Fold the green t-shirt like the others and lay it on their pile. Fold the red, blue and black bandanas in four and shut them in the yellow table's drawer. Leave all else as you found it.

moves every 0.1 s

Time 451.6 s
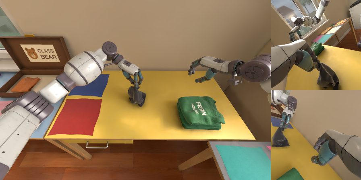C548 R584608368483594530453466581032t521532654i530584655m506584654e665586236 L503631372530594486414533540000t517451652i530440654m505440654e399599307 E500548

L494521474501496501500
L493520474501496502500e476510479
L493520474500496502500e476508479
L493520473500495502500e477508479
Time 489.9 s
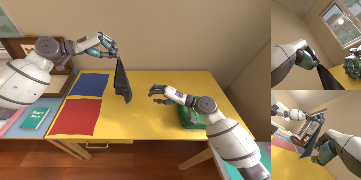C548 R528632349432564536443424530030t522533653i530583654m506583654e625639225 L478575368573564524439577480000t518446652i531438655m505440653e362605268 E500548

hold
hold
hold
hold
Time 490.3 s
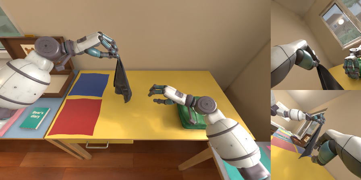C548 R528632349432564536443424530030t522533653i530583654m506583654e625639225 L478575368573564524439577480000t518446652i531438655m505440653e362605268 E500548

hold
hold
hold
hold
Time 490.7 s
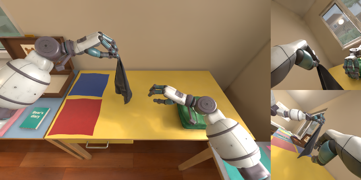C548 R528632349432564536443424530030t522533653i530583654m506583654e625639225 L478575368573564524439577480000t518446652i531438655m505440653e362605268 E500548

hold
hold
hold
hold
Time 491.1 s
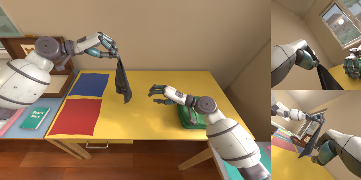C548 R528632349432564536443424530030t522533653i530583654m506583654e625639225 L478575368573564524439577480000t518446652i531438655m505440653e362605268 E500548

hold
hold
hold
hold
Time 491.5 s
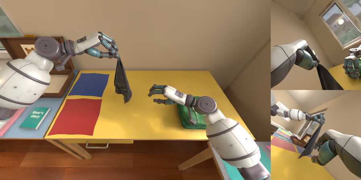C548 R528632349432564536443424530030t522533653i530583654m506583654e625639225 L478575368573564524439577480000t518446652i531438655m505440653e362605268 E500548

hold
hold
hold
hold
